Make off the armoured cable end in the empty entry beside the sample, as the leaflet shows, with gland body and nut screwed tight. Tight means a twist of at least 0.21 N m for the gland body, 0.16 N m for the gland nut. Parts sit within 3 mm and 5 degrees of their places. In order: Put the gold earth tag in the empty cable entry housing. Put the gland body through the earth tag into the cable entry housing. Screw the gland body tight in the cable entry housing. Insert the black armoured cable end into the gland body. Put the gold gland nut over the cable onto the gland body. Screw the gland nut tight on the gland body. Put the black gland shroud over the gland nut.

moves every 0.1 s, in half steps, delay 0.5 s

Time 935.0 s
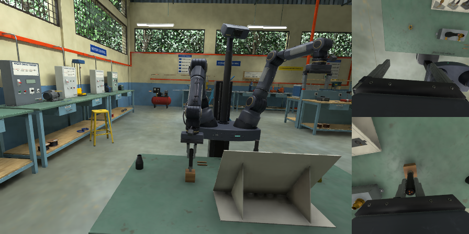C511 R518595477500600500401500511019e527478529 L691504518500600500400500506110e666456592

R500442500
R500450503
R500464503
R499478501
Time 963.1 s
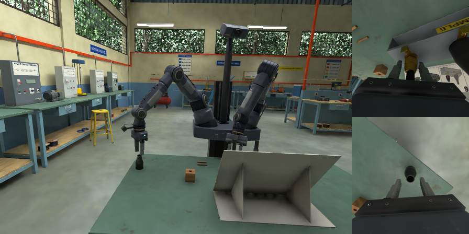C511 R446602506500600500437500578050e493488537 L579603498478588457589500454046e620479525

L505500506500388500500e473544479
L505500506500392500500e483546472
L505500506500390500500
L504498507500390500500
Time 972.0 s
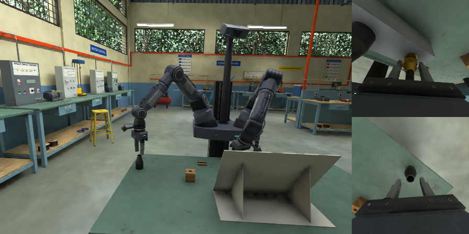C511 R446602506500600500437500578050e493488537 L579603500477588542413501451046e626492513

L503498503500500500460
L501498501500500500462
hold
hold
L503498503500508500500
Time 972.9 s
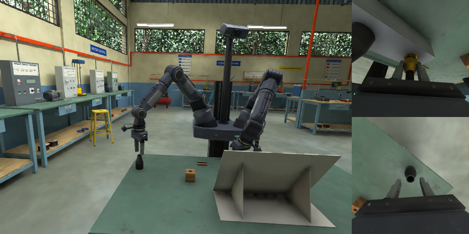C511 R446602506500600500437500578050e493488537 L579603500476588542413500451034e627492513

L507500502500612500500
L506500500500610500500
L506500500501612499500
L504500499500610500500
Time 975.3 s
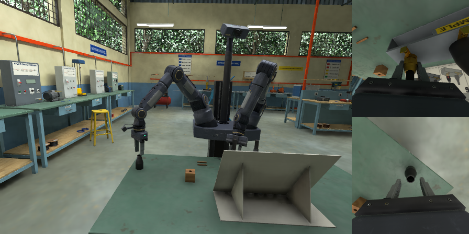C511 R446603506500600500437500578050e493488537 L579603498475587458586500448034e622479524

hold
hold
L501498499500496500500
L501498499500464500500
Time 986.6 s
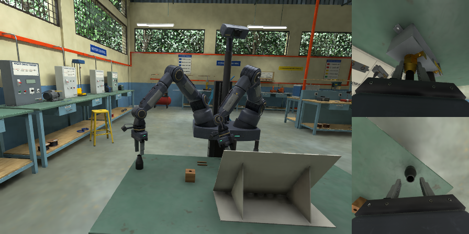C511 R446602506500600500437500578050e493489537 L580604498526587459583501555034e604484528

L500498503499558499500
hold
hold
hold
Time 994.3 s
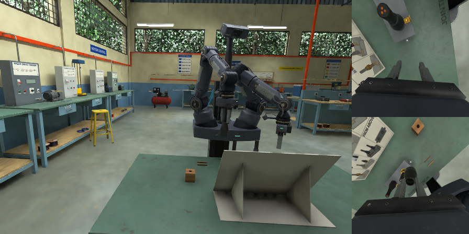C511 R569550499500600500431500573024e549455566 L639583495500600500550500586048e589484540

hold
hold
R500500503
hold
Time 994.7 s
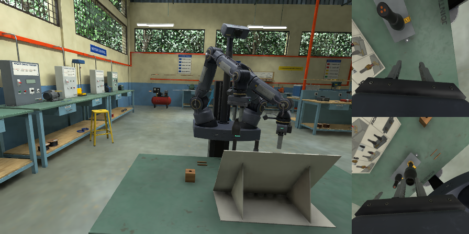C511 R580551499500600500431500572024e555457565 L639583495500600500551500586048e590484540

hold
hold
hold
hold
R497500503 L497498503
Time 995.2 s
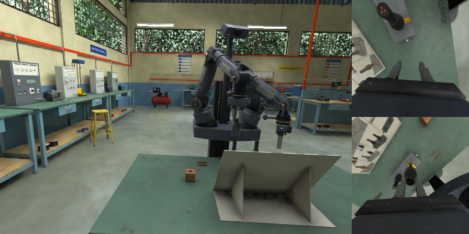C511 R580551499500600500431500572024e555457565 L639583495500600500551500586048e590484540

hold
L499500501
hold
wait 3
Re484500491
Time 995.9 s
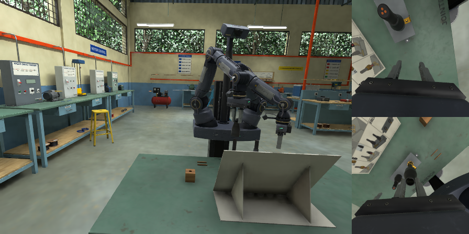C511 R579552499500600500431500572024e555457565 L638583495500600500551500586048e589484540

Re475500487
R500508503
R503522503
R503532503
R500536503e500508479
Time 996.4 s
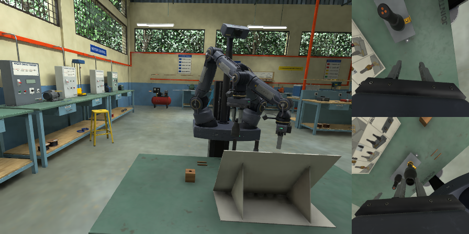C511 R579552499500600500431500572024e554457564 L639583495500600500551500586048e589484540

R499538501e490510474
R499538501e490510471
R500540503e493510471
R500546503e502514472
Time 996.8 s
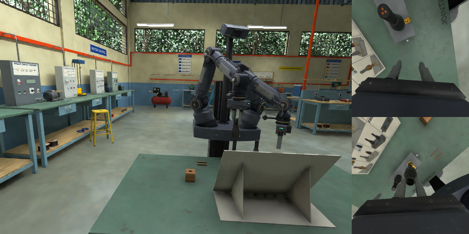C511 R580556499500600500431500572024e553458562 L638583495500600500551500586048e589484540

R501550501e510516472
R500552503e509518468
R500552503e503520465
R500552503e506522465
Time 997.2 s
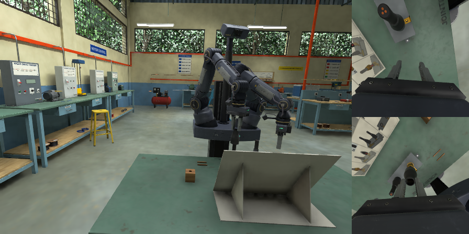C511 R579565499500600500431500572024e551460556 L638583495500600500551500586048e589484540

R500552503
R501546501
R499534501
R500522503
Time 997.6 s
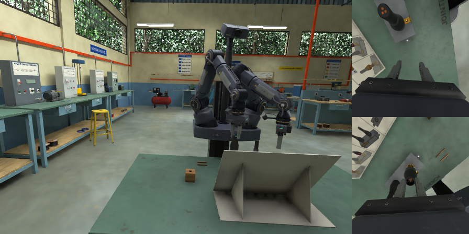C511 R580576499500600500431500572024e553463549 L638583495500600500551500586048e589484540

R500516503
R500514503
R499508501
hold
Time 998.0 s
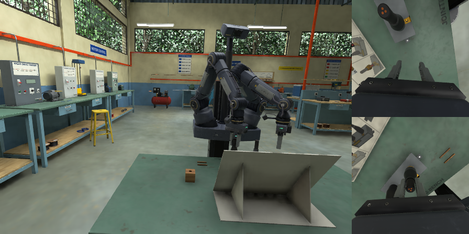C511 R579587499500600500431500572024e556468543 L638583495500600500551500586048e589484540

hold
R500500503500500500526
hold
hold
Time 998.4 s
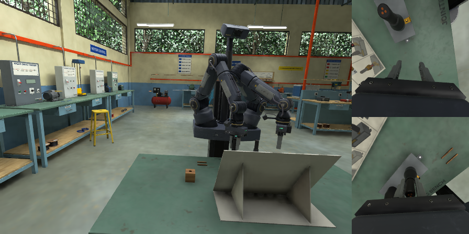C511 R580589499500600500431500572024e557469542 L638583495500600500551500586048e589484540

hold
hold
hold
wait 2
R499486501
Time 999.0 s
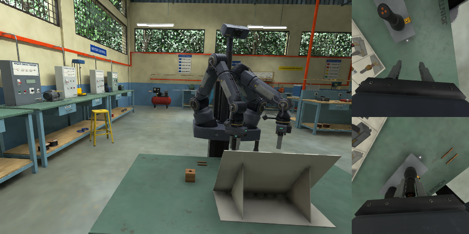C511 R580590499500600500431500572039e557469542 L638583495500600500551500586048e589484540

R499472501
R501454501
R500438503
R497428511
R492426524
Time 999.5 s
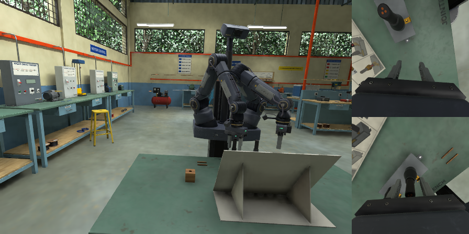C511 R579589499500600500431500572050e556469542 L638583495500600500551500586048e589484540

R480436547
R469446571
R463454584
R463458587
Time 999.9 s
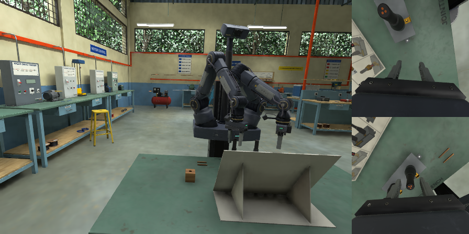C511 R579578499501600500431500572050e552463550 L638583495500600500551500586048e589484540

R466466579
R472474565
R482480549
R488488532
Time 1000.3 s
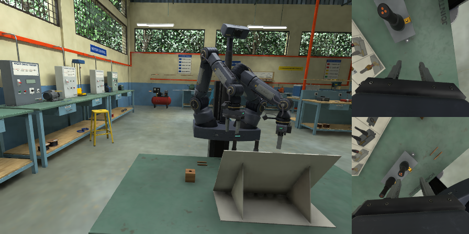C511 R574565510501600500431501572050e541455565 L638583495500600500551500586048e589484540

R495494515
hold
hold
hold
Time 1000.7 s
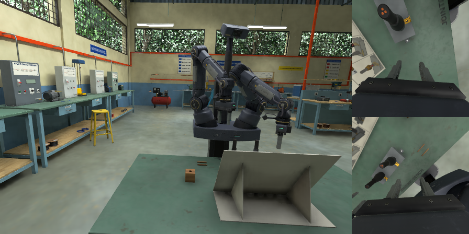C511 R567558526501600500431501572050e529453578 L638583495500600500551500586048e589484540

hold
hold
hold
hold
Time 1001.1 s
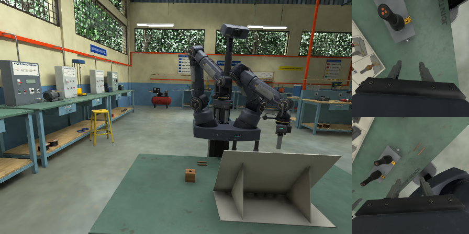C511 R566557529501600500431500572050e527453579 L638583495500600500551500586048e589484540

hold
hold
hold
hold
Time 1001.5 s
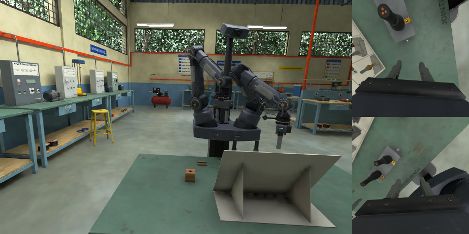C511 R566557529501600500431500572050e527453579 L638583495500600500551500586048e589484540

hold
hold
hold
hold
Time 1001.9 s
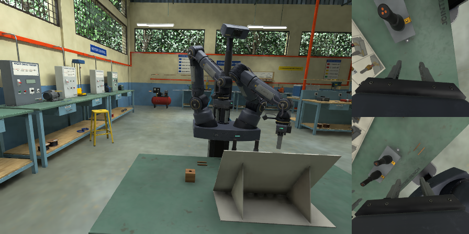C511 R566557529501600500431500572050e527453579 L638583495500600500551500586048e589484540

done
